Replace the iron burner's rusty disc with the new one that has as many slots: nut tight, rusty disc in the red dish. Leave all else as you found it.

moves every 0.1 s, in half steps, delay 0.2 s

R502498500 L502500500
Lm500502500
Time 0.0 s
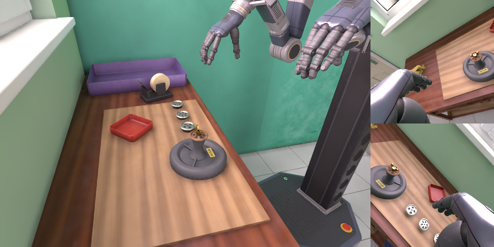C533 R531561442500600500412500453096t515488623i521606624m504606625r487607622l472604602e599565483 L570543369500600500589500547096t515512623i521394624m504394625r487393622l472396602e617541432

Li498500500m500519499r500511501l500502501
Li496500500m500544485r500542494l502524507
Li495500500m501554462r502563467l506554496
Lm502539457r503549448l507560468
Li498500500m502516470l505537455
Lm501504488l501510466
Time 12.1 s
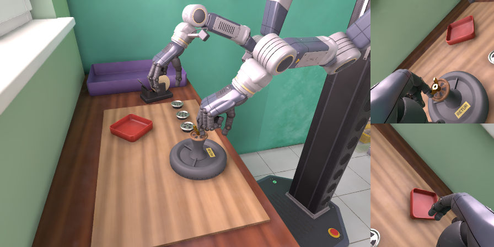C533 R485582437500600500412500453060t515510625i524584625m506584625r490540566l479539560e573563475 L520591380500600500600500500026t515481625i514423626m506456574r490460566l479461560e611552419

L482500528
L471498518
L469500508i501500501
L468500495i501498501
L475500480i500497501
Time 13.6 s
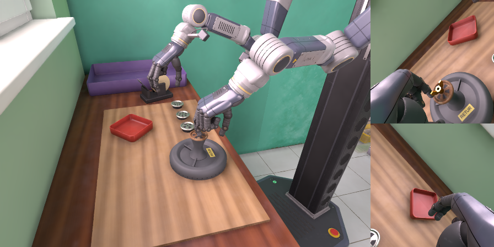C533 R485582437500600500412500453060t515510625i524584625m506584625r490540566l479539560e573563475 L518591379500600500600500500026t515481625i515423626m506456575r490460566l479461560e609552418

L497498532i500501500
L484500528
L475498521
L471498508e469482508
L470498496e465480503
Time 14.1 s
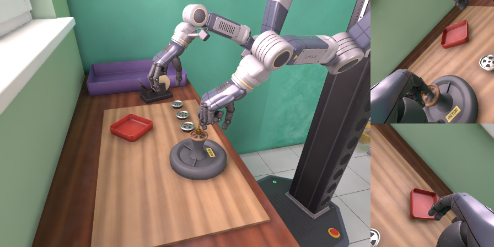C533 R485582437500600500412500453060t515510625i524584625m506584625r490540566l479539560e573563475 L518591387500600500600500500024t515481625i515426625m506456574r490460566l479461560e610551420

L474498484
L483498475
L494498469
L507498469
L516498474
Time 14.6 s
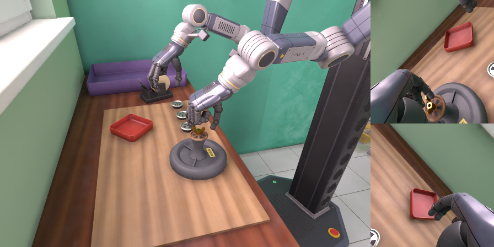C533 R484582437500600500412500453060t515510625i524584625m506584625r490540566l479539560e573563475 L511591384500600500600500500024t515481625i515426625m506456574r490460566l479461560e603548419

L519500482
L518500490
L511498495
hold
hold
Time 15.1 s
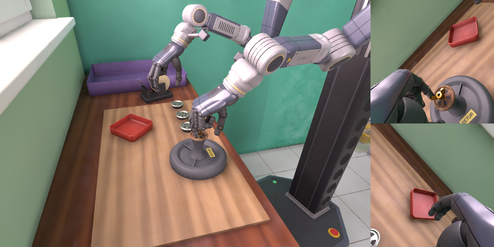C533 R485582437500600500412500453060t515510625i524584625m506584625r490540566l479539560e573563475 L514591379500600500600500500025t515481625i515426625m506456574r490460566l479461560e604549417

hold
L491500509t500495500i500504500
L481502518
L479504519t500495500i500504500
L482504516t500495500i500504500
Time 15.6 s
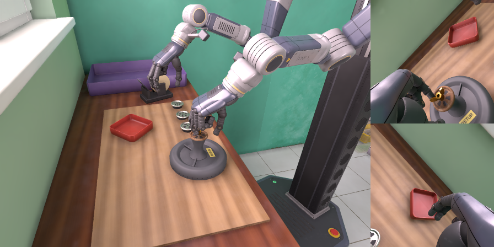C533 R485582437500600500412500453060t515510625i524584625m506584625r490540566l479539560e573563475 L512591380500600500600500500020t515477625i515429625m506456574r490460566l479461560e603549418

L488504510t500495500i500504500
L495504505t500495500i500504500
Lt500495500i500504500
L502500500t500495500i500504500
Lt500495500i500505500
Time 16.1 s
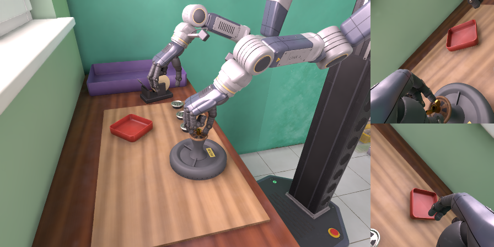C533 R485582437500600500412500453060t515510625i524584625m506584625r490540566l479539560e573563475 L508592383500600500600500500010t515470625i515434625m506456574r490460566l479461560e601548418

Lt500495500i500505500
Lt500495500i501505500
Lt500499500i501505500
Li501505500
Lt500494498i500503499
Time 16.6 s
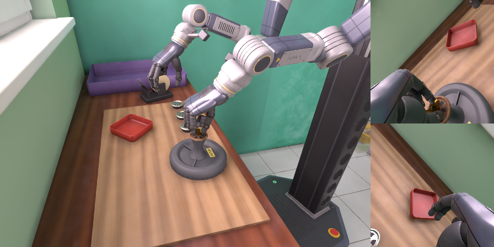C533 R485582437500600500412500453060t515510625i524584625m506584625r490540566l479539560e573563475 L508592383500600500600500500002t515466625i516440626m506456574r490460566l479461560e601548418

Lt501488496i501508497m500500497r500500498l500500498
Lt502483494i502512495r500500497
Lt501484495i502513495m500500497l501500497
Lm500500497r500500497
Lm500500497r500500497l501499497
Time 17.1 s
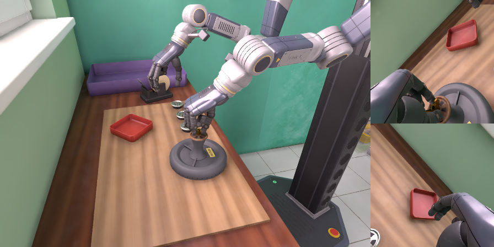C533 R485582437500600500412500453060t515510625i524584625m506584625r490540566l479539560e573563475 L508593383500600500600500500000t515464624i516442625m506456572r490460563l479461557e601548418

Lm500500497r500500497
Lm500500497r500500497l500500498
L502494498m500500497r500500497l500500498
L502490498
L502486500m500500497r499499498l500499498
